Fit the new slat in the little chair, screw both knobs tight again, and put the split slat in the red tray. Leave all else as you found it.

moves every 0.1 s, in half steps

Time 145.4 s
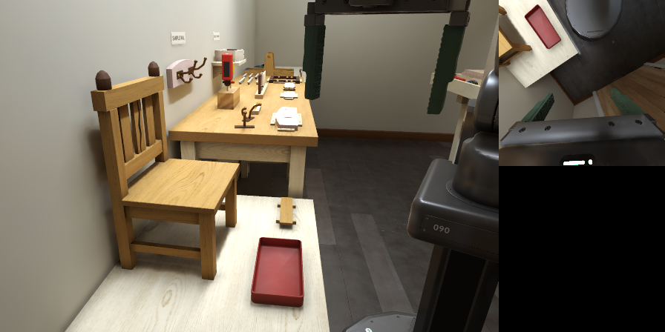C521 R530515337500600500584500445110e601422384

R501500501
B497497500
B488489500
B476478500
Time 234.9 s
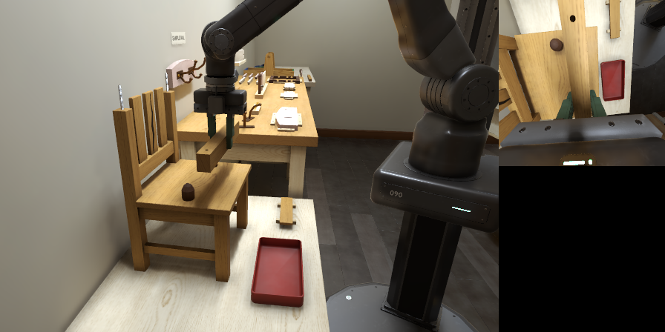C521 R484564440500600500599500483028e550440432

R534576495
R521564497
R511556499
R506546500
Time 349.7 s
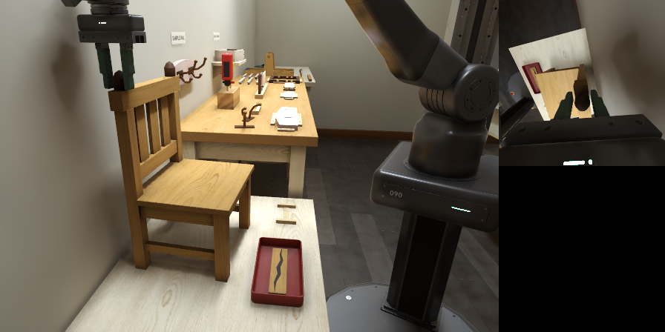C521 R435525419500600500402500519033e528463422

R506496500500402500500
R504496501500392500500
R504498501500390500500
R503498500500390500500
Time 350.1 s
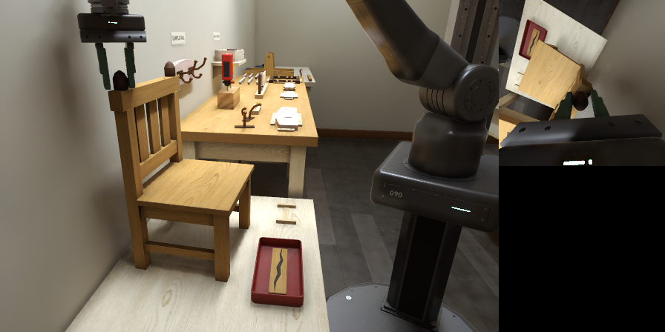C521 R436525419500600500416500447034e529462422

R503498500500392500500
R500498500499392501485
R500498500499418501500
hold
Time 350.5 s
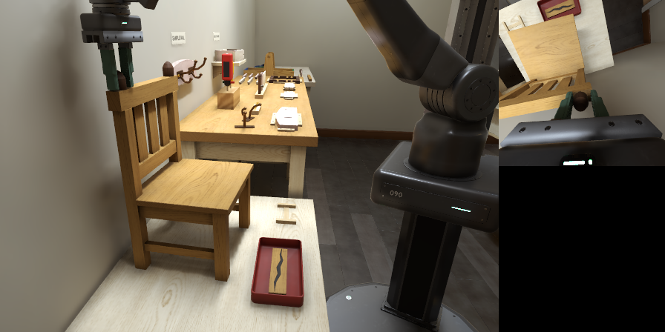C521 R436525419500600500467500405033e529462422

R501498496500518500500
R503498497500568500500
R501498499500600500500
R501498499500610500490
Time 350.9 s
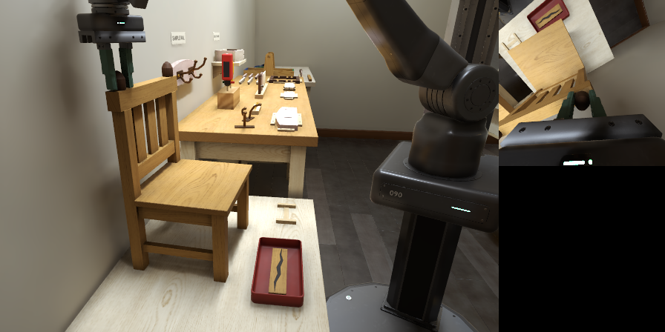C521 R436525419500600500439500421027e529462422

R503498500500608500500
R504498501500606500500
R504498504500598500500
R506498505500586500500
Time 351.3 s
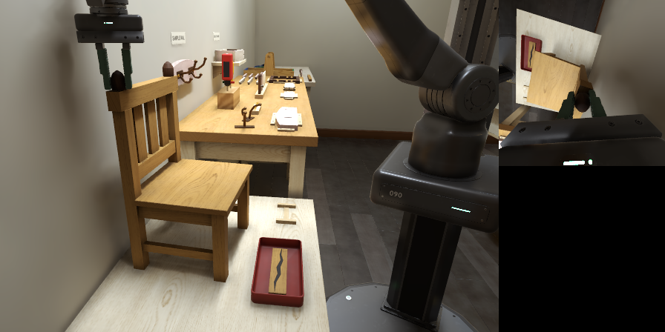C521 R435525418500600500401500483027e528463422

R507498504500572500500
R507498504500558500500
R506496503500538500500
hold
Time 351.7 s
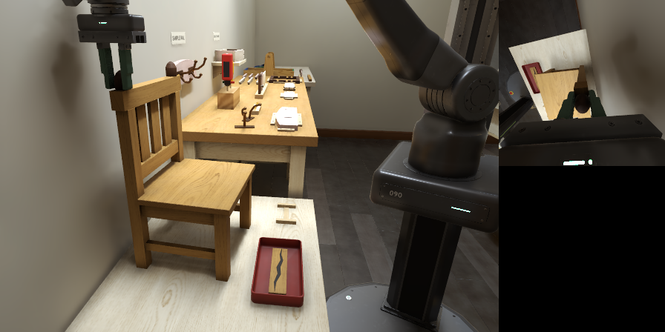C521 R435525419500600499403500525026e529462422

R506498503501504499500
hold
R504498501500500500500
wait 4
R503498500500500500500
hold
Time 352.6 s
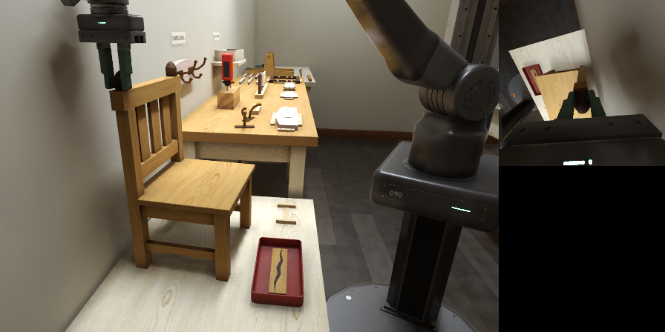C521 R435525419500600499403500526026e529463422

hold
hold
R503498500500500500521
hold
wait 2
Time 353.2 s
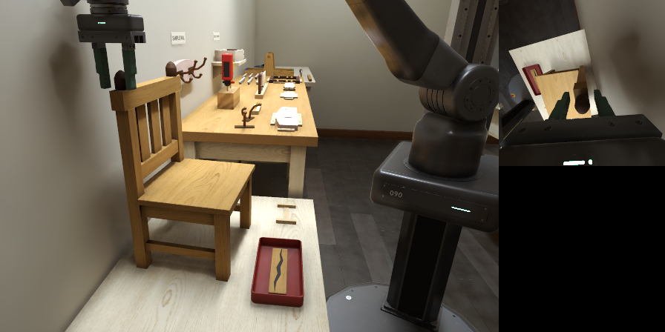C521 R435525418500600499403500526046e528463422

R506488503500500500497
R507458504501500499500
R510430504501498499500
R518418500500492500500
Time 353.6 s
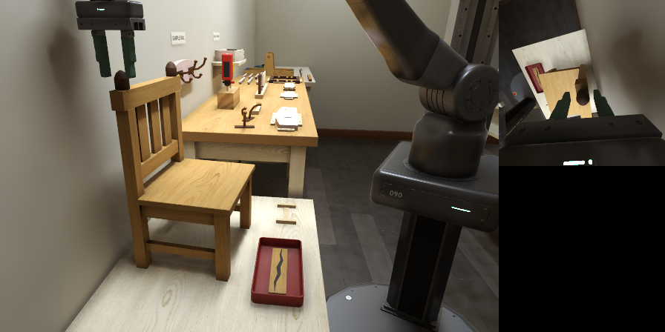C521 R436517419500600500403500526044e529462422

R531424495500484500500
R544444493500474500500
R552468493500468500500
R556476494500466500500
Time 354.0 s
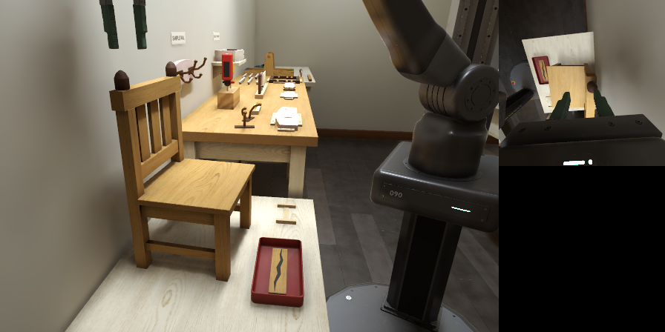C521 R442506418500600500401500512044e536453422

R556476494500466500500
R553476491500468500500
R551478491500470500500
R541482493500476500500
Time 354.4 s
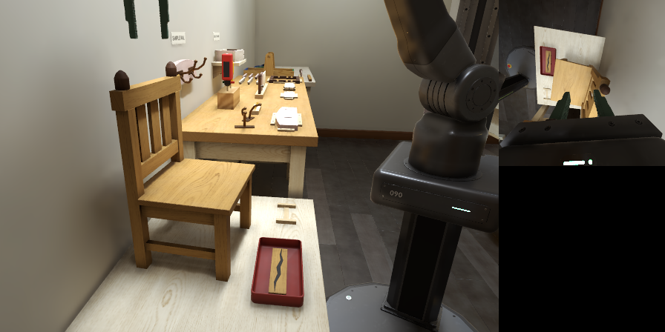C521 R453502416500600500401500487044e547443423

R530486497500482500500
hold
hold
hold
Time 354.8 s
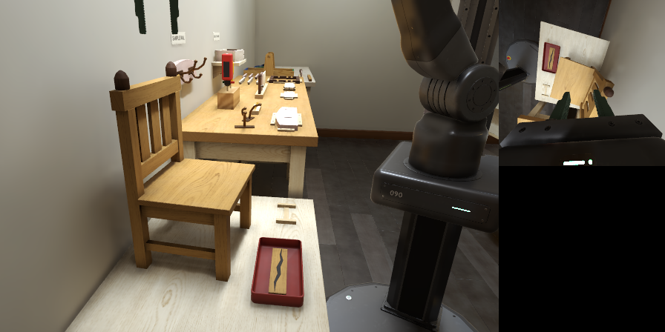C521 R458500415500600500403500477044e550441423

R504498501
hold
hold
hold
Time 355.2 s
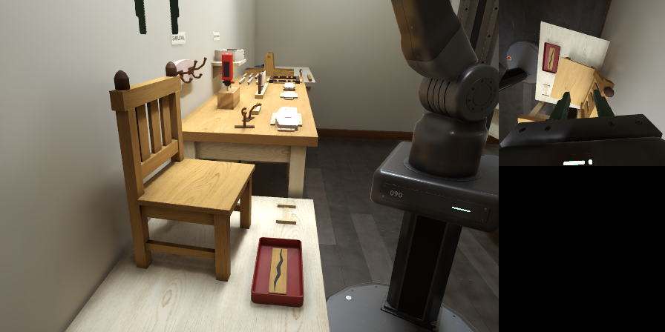C521 R458500415500600500403500477044e551441423

hold
hold
hold
hold
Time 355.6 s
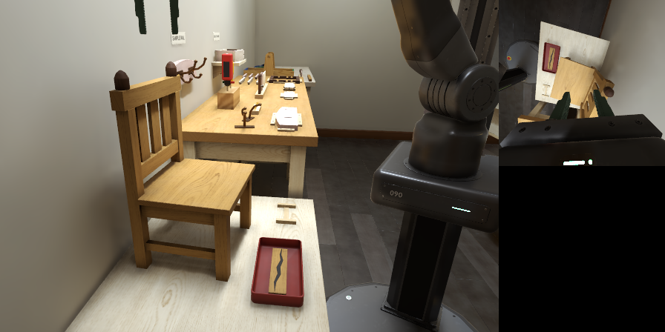C521 R458500415500600500403500477044e551441423

hold
hold
hold
hold
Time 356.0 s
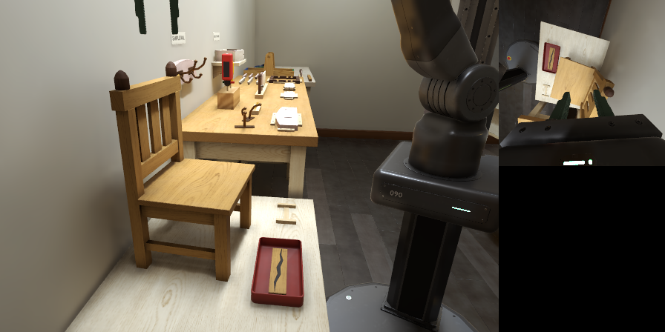C521 R458500415500600500403500477044e551441423

done
